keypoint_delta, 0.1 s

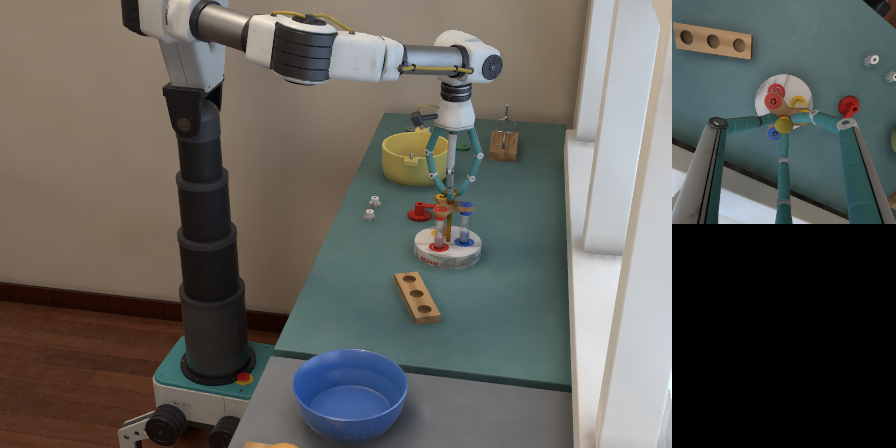R 227 783 1619, 0 100 0, 20 0 98, 22, tips 0 -17 199, 15 9 199, -15 8 199. Base. Camera 927, 0 47 88, 100 1 0

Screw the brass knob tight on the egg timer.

R500499501490500520510500478t500513496i485493495m514489494 B500500500
